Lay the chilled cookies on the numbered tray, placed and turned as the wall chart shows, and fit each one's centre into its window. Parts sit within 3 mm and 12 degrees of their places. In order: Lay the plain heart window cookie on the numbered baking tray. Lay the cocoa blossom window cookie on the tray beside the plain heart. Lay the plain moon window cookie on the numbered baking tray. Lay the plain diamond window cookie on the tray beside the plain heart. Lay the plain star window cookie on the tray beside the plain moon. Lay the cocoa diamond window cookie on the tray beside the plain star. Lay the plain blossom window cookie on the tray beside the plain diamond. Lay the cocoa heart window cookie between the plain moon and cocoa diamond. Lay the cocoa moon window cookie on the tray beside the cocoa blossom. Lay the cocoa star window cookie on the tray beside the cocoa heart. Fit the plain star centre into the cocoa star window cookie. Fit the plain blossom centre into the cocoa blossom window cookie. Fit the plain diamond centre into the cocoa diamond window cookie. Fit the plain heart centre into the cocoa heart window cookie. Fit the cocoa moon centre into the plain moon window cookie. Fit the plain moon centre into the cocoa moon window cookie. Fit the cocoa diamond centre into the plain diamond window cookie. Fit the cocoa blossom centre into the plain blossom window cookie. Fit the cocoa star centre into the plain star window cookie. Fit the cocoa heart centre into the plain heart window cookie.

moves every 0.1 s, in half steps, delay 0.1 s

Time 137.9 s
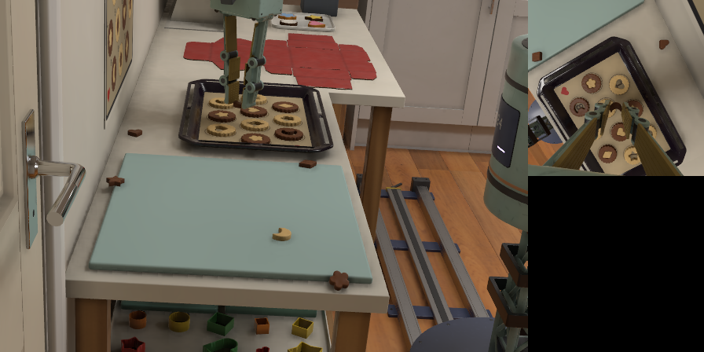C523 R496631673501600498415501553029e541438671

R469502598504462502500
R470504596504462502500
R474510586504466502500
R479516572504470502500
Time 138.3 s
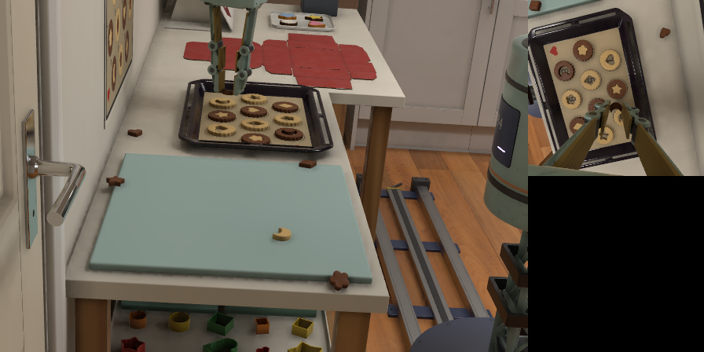C523 R490632693501600498404501528029e539441685

R485522545504480502500
R490524523504488502500
R496518506
R500506502
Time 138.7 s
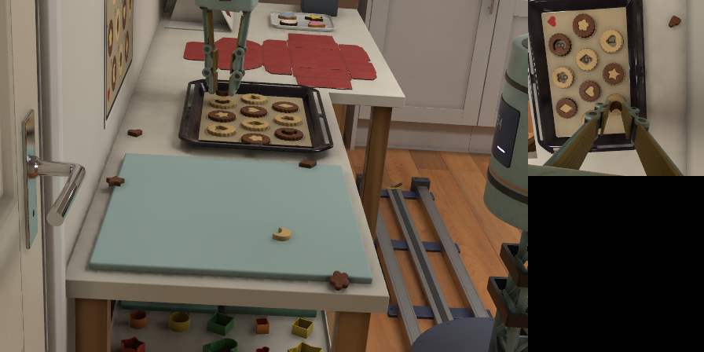C523 R488637699501600499402501517029e536445689

hold
hold
R500508498
R500516500
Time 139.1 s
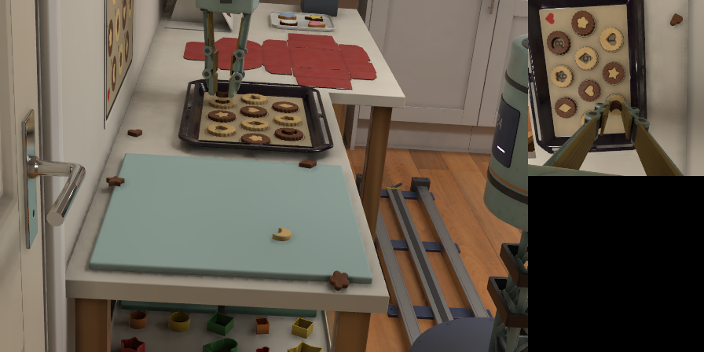C523 R488638699500600500402500518029e536445689

R498518500
R500510500
R500506500
R500508500
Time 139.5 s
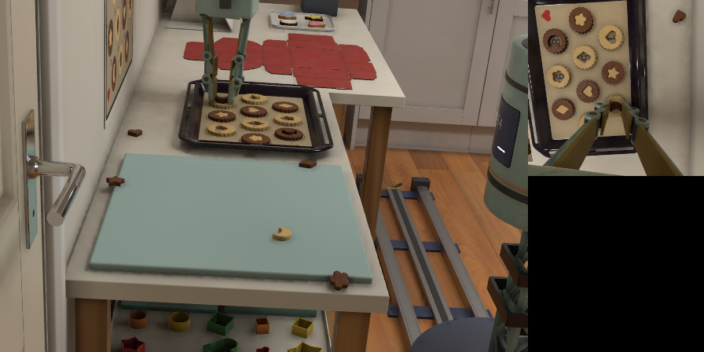C523 R488640699500600500402500518029e535447689

hold
hold
hold
R500500500500500500507
